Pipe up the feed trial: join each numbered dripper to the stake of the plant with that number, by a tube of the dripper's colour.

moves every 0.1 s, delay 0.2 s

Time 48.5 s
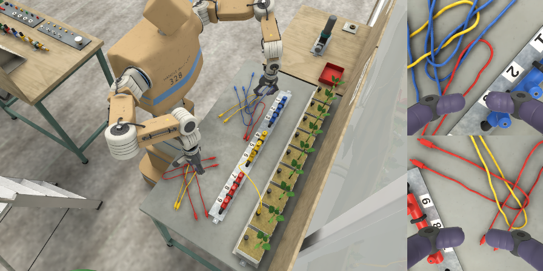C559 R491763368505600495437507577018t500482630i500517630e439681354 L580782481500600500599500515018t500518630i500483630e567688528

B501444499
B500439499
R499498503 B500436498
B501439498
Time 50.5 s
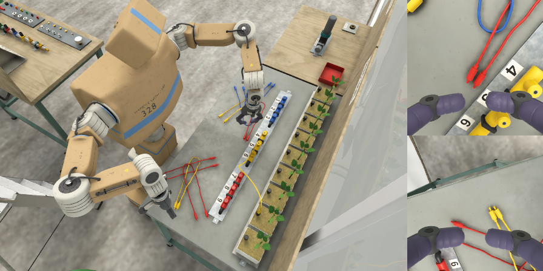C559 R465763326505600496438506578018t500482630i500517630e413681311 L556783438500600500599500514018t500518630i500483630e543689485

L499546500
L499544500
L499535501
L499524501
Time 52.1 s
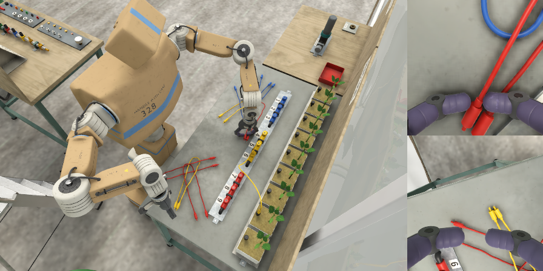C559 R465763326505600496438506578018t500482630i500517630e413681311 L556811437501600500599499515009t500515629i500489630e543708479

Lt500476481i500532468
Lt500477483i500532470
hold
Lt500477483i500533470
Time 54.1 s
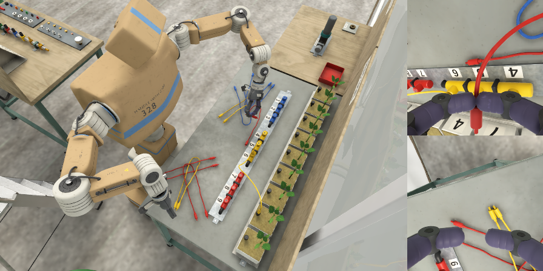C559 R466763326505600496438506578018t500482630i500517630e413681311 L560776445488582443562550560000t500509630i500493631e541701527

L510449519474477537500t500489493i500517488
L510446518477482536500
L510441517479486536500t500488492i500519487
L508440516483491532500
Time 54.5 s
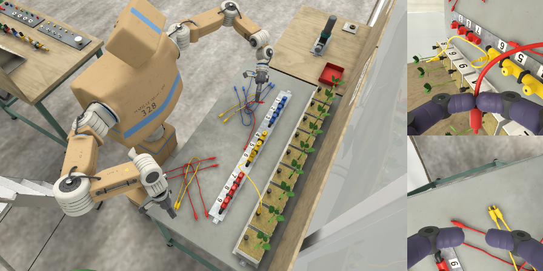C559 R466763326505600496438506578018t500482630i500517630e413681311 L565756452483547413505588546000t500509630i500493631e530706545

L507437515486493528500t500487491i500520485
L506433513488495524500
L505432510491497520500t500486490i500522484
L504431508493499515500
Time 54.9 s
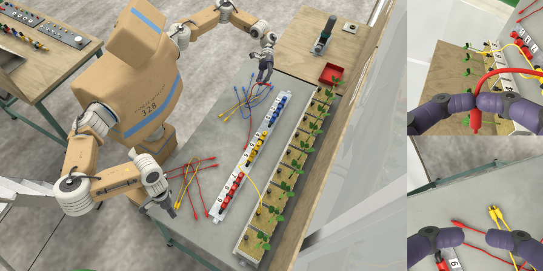C559 R466763326505600496438506578018t500482630i500517630e413681311 L568731458482519403462589524000t500509630i500493631e524707552

L503431506494500512500t500485490i500523483
L502431504495500510500
L501431503496500508500t500484489i500524481e506486493
L500431502497500505500
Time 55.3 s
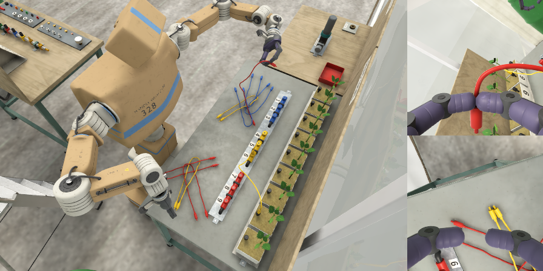C559 R466763326505600496438506578018t500482630i500517630e413681311 L570703462481506402444581516000t500509630i500493631e523704553

L499430502498499504500t500483487i500526479
L499434501
L498438501499500501500i500527478
L498454500
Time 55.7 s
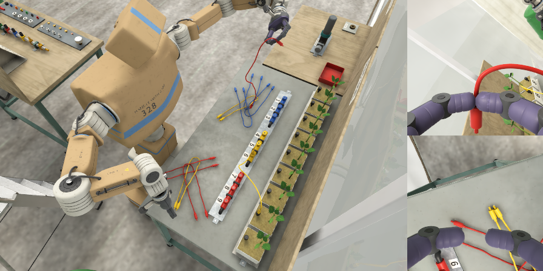C559 R466763326505600496438506578018t500482630i500517630e413681311 L571675463481501402437577513000t500508630i500493631e526698550

L498471499499500500500t500482486i500528477
L498485499t500481485i500528475
hold
Li500529474
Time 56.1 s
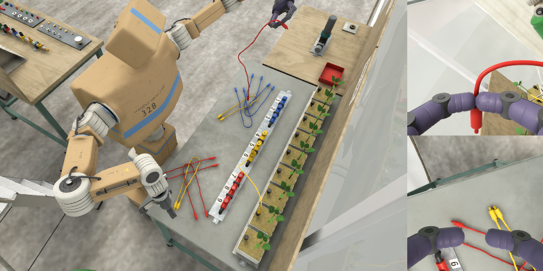C559 R466763326505600496438506578018t500482630i500517630e413681311 L571659463481500402437577512000t500508630i500493631e529687544

Lt500480484i500530473
hold
L498498500t500479483i500531472
hold
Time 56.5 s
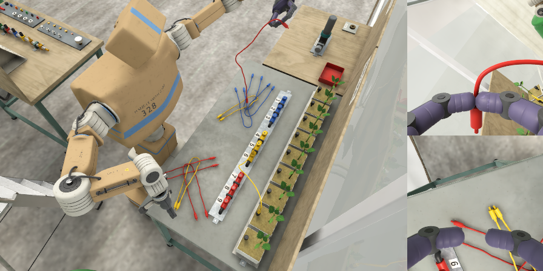C559 R466763326505600496438506578018t500482630i500517630e413681311 L571659463481500402437577512000t500508630i500493631e529687543

Lt500479482i500532470
hold
Lt500478481i500533469
hold
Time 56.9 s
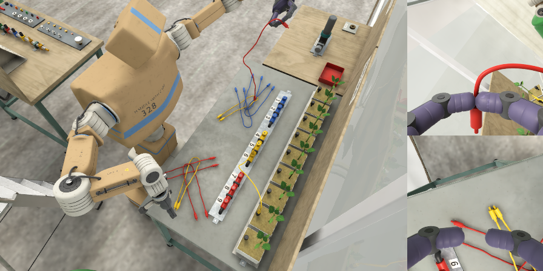C559 R466763326505600496438506578018t500482630i500517630e413681311 L571659463481500402437577512000t500508630i500493631e529687543

Lt500477480i500534467
hold
Lt500476479i500534465
hold
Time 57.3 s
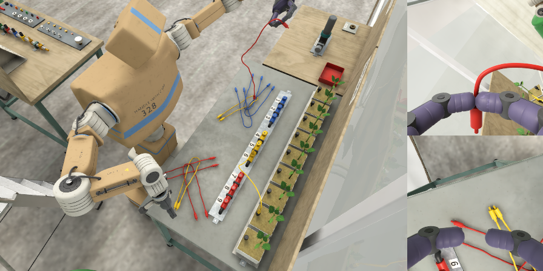C559 R466763326505600496438506578018t500482630i500517630e413681311 L571659463481500402437577512000t500508630i500493631e529687543

Lt500476478i500535464
hold
Lt500475477i500536462
hold
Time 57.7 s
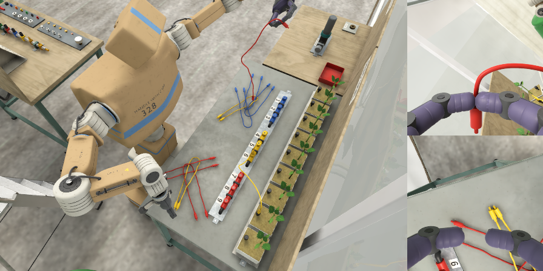C559 R466763326505600496438506578018t500482630i500517630e413681311 L571659463481500402437577512000t500508630i500493631e529687543

Lt500475476i500537460
hold
Lt500474475i500537459
hold
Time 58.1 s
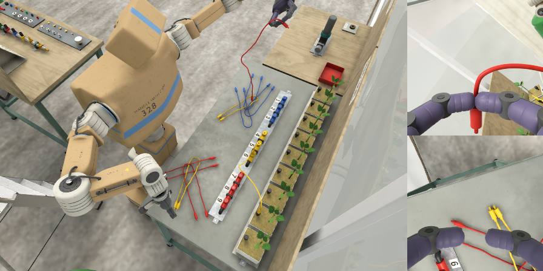C559 R466763326505600496438506578018t500482630i500517630e413681311 L571659463481500402437577512000t500508630i500493631e529687543

hold
hold
hold
hold
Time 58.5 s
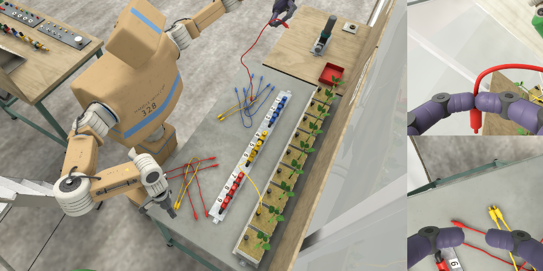C559 R466763326505600496438506578018t500482630i500517630e413681311 L571659463481500402437577512000t500508630i500493632e529687543

hold
hold
hold
hold
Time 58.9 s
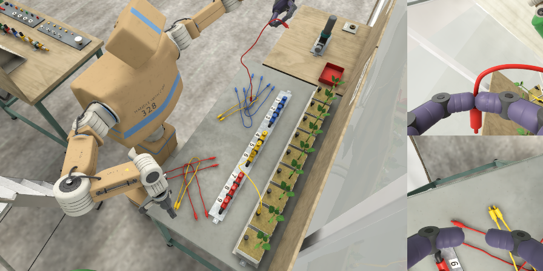C559 R466763326505600496438506578018t500482630i500517630e413681311 L571659463481500402437577512000t500508630i500493632e529687543

hold
hold
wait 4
L494503495501500500500
L488508489503500500500
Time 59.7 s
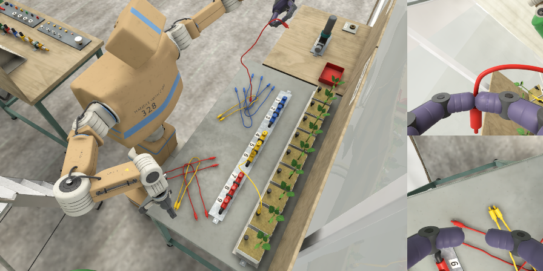C559 R466763326505600496438506578018t500482630i500517630e413681311 L571659463481500402437577512000t500508630i500493632e529687543

L479516479505500499500
L471523470507500498500
L466530463508500498500
L464534461509500498500e498508504
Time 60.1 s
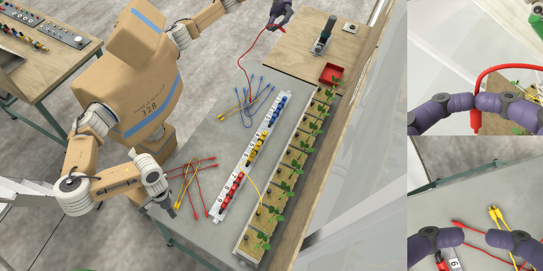C559 R466763326505600496438506578018t500482630i500517630e413681311 L567663458481504402437577515000t500508630i500493632e529690545

L464538460509500499500
L465539462508500499500
L469543463508501499500
L473546466507501498500
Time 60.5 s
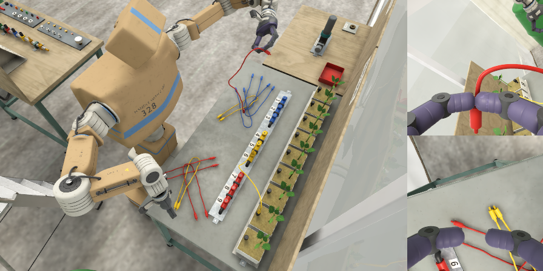C559 R466763326505600496438506578018t500482630i500517630e413681311 L554677443482516403439576524000t500508630i500493632e528694547

L480553471505500499500
L488556476503499501500
L494556474502497503500e510513488
L497553467501494505500e514513480
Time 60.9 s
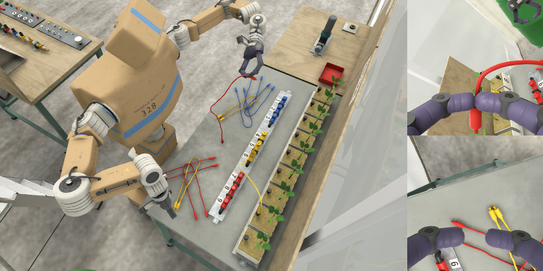C559 R466763326505600496438506578018t500482630i500517630e414681311 L544696429482525405440574531000t500508630i500493632e530697544

L497547459502491508500
L497542454502489510500
L497542453501486513500
L497545456500483516500
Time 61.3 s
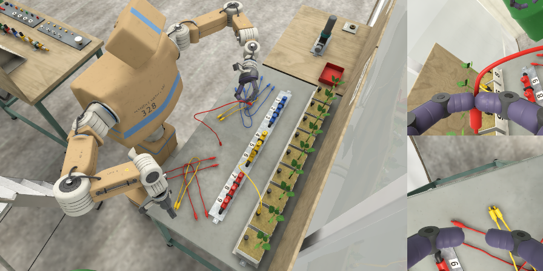C559 R466763326505600496438506578018t500482630i500517630e413681311 L543719415487526404433569528000t500508630i500493632e536703537

L497549463499481518500
L497553467497480520500e503544463
L497555472494479521500e496550466
L498557475491479522500e487559466
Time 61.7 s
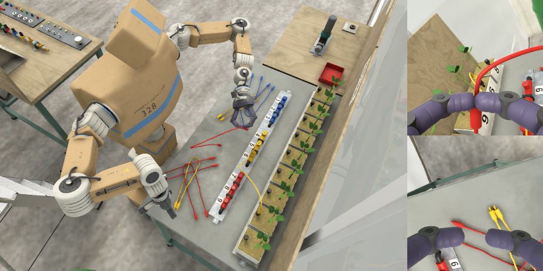C559 R466763326505600496438506578018t500482630i500517630e413681311 L542738397502525403415552512000t500508630i500493632e542715521

L499558476489480521500e477565466
L500559475487481520500e468566463
L502553473485485516500i500538458e463557460
L504547473485488511500e461547458
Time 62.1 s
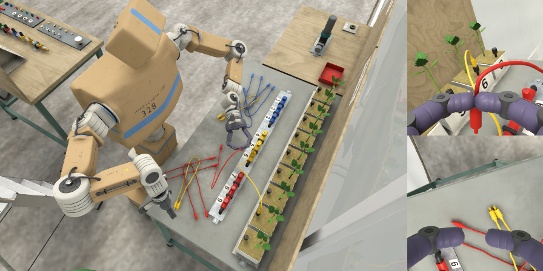C559 R465763326505600496438506578018t500482630i500517630e413681311 L542761386522519404404523483000t500508630i500493632e537737508

L505532479488492506500
L504519486492496502500
L503507493
hold
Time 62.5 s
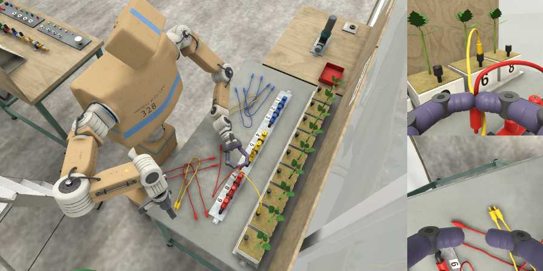C559 R465763325505600496438506578018t500482630i500517630e413681311 L543780375535506407406501465000t500508630i500493632e523756493

hold
hold
hold
hold
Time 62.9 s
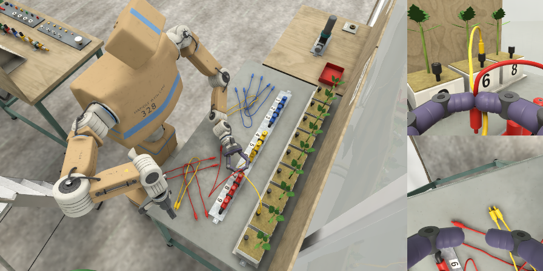C559 R465763326505600496438506578018t500482630i500517630e413681311 L544782373536503407407500464000t500508630i500493632e521758490

hold
L500498500
hold
hold
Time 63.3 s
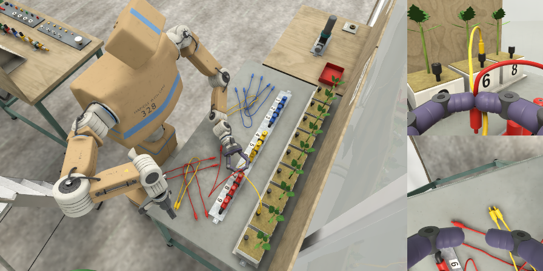C559 R465763326505600496438506578018t500482630i500517630e413681311 L544782373536503407407500464000t500508630i500493632e521758490

hold
hold
L499504504
L499510506
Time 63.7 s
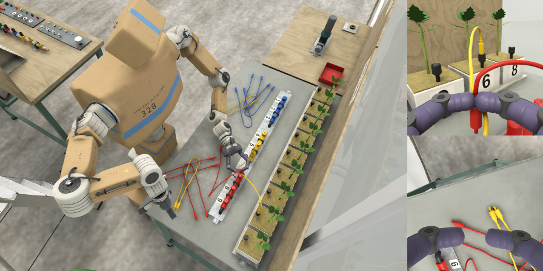C559 R465763326505600496438506578018t500482630i500517630e413681311 L544782372536503407407500464000t500508630i500493632e521758489

L499512505
L500510503
L500506501
L500503500
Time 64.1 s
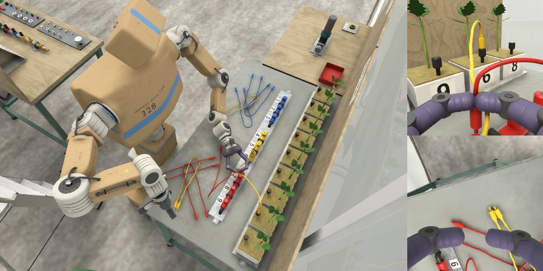C559 R465763326505600496438506578018t500482630i500517630e413681311 L544786374536503407407500464000t500508630i500493632e519760490

L501502500
L500502500
L500503501
L499504503
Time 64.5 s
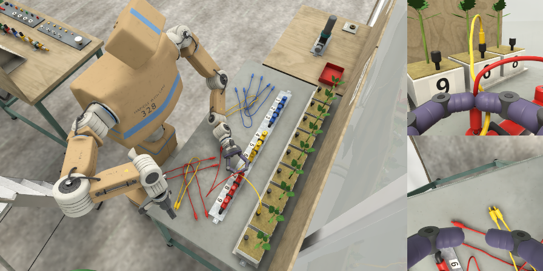C559 R465763325505600496438506578018t500482630i500517630e413681311 L545788373536503407407500464000t500508630i500493632e518761488

L499506504
L498509505500500500500
L498513506
L498516506
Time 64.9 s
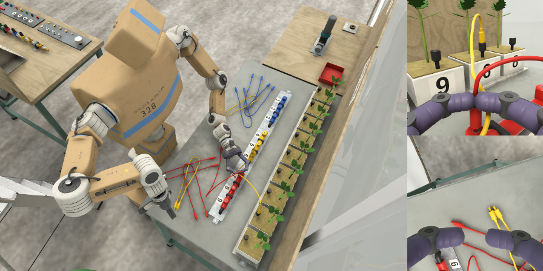C559 R465763326505600496438506578018t500482630i500517630e413681311 L544789373536502407407500464000t500508630i500493632e517761488

L498516505
hold
L498507503
L499502502
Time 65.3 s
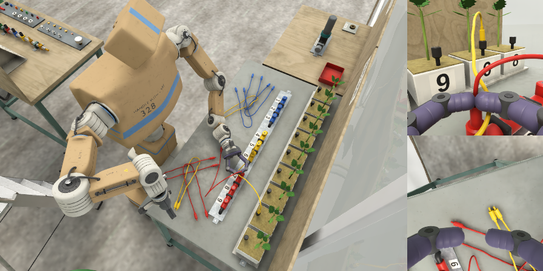C559 R465763326505600496438506578018t500482630i500517630e414681311 L544791374536501407407500464000t500508631i500493632e515762487

L500499501
L500497501e504496499
Le504497498
L500497501
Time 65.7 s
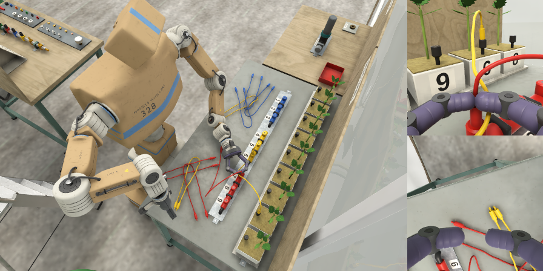C559 R466763326505600496438506578018t500482630i500517630e414681311 L544791374536502407407500464000t500508631i500493632e516762488

hold
hold
L499500502
L499503502
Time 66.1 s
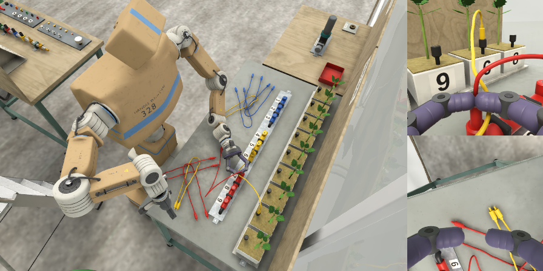C559 R465763325505600496438506578018t500482630i500517630e413681311 L545790374536503407407500464000t500508631i500493632e517761488

L499504502
L499503502
L499501502
L500499501
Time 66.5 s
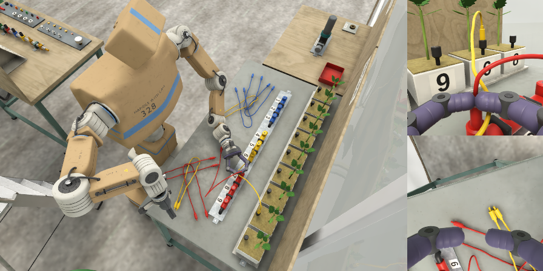C559 R465763326505600496438506578018t500482630i500517630e413681311 L545790374536502407407500464000t500508631i500493632e516761488

L500498501
hold
hold
L500499501
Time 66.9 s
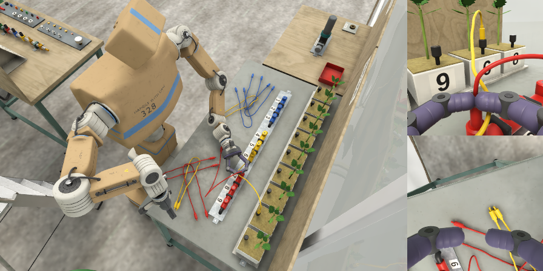C559 R465763326505600496438506578018t500482630i500517630e413681311 L545790374536503407407500464000t500508631i500493632e517761488

Lt500480482i500531470
L500500502t500496494i500510489
L499499504t500508500i500492498
L496499510501500501500t500510501i500489499
L494498518502501501500t500510501i500488500
L492493533506504501500t500505500i500493501
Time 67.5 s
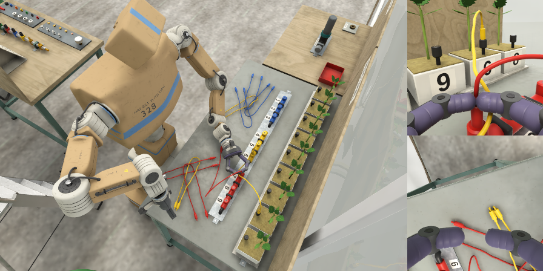C559 R465763325505600496438506578018t500482630i500517630e413681311 L545790374536502407407500464001t500510629i500492630e517761488

L491488548510507502500t500501499i500498500e529474552
L494482558514512504500
L498476559518517504500t500499500
L501465552521520499500
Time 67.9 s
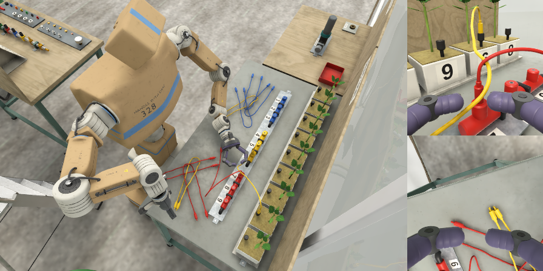C559 R465763326505600496438506578018t500482630i500517630e413681311 L542789386532511406405501468020t500519630i500482630e524757503

L503457542522522491500
L500462527519525476500
L498473515515528463500
L495481507510531454500e510469497
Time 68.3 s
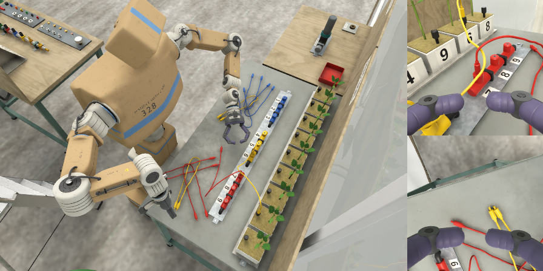C559 R466763326505600496438506578018t500482630i500517630e413681311 L541777407509537407401509494019t500518630i500482630e536731525

L495487504507532453500
L494489503504533454500
L494491502503534454500
L493492501501534455500
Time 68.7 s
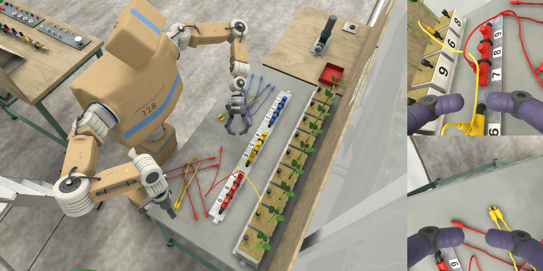C559 R466763326505600496438506578018t500482630i500517630e413681311 L540769412499550413427559535019t500518630i500482630e540717527

L493493500501534455500
L493494500500534455500e505485489
L493495500500535455500e505485488
L493497500500536456500e505485486
